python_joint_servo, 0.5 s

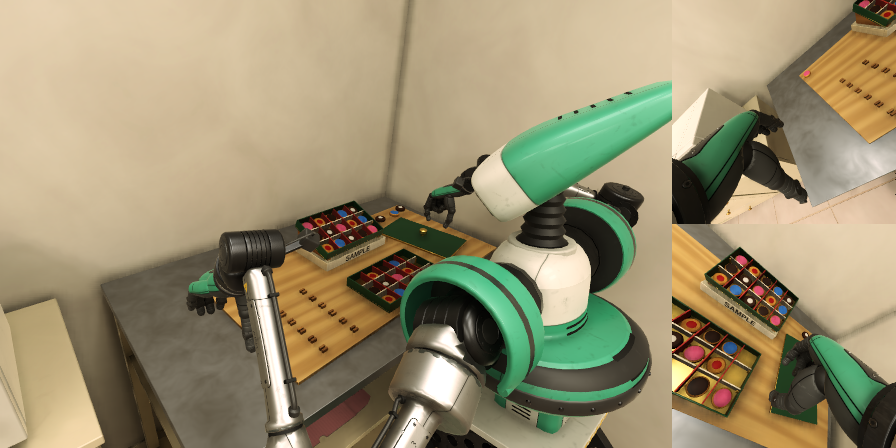R joints 98 91 -78 128 75 -67 37, 463 -320 175, 0 1 -100, 100 5 0, 28, tips 15 17 124, 15 77 125, 6 43 74, -10 40 66, -21 39 60. L joints -26 60 77 132 85 -97 13, 334 426 248, 0 0 -100, -100 0 0, 96, tips 15 12 123, 21 -106 124, 4 -106 125, -13 -107 122, -28 -104 102. Torso joints 204. Base. Camera -135 638 689, 66 -60 -45, -65 -76 6
right.servo_j([1.708, 1.592, -1.365, 2.238, 1.301, -1.168, 0.653])
right.gripper.move(0.028)
right.move_thumb(0.015, 0.017, 0.124)
right.move_index(0.015, 0.077, 0.125)
right.move_middle(0.006, 0.043, 0.074)
right.move_ring(-0.010, 0.040, 0.066)
right.move_little(-0.021, 0.039, 0.060)
left.servo_j([-0.453, 1.047, 1.345, 2.312, 1.486, -1.695, 0.229])
left.gripper.move(0.096)
left.move_thumb(0.015, 0.012, 0.123)
left.move_index(0.021, -0.106, 0.124)
left.move_middle(0.004, -0.106, 0.125)
left.move_ring(-0.013, -0.107, 0.122)
left.move_little(-0.028, -0.104, 0.102)
torso.move(0.204)
base.move(0.000, 0.000, 0.000)

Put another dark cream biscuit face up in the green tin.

right.servo_j([1.709, 1.584, -1.363, 2.246, 1.288, -1.177, 0.667])
right.gripper.move(0.029)
right.move_middle(0.006, 0.043, 0.073)
left.servo_j([-0.454, 1.041, 1.344, 2.304, 1.485, -1.693, 0.217])
base.move(0.000, -0.048, 0.000)
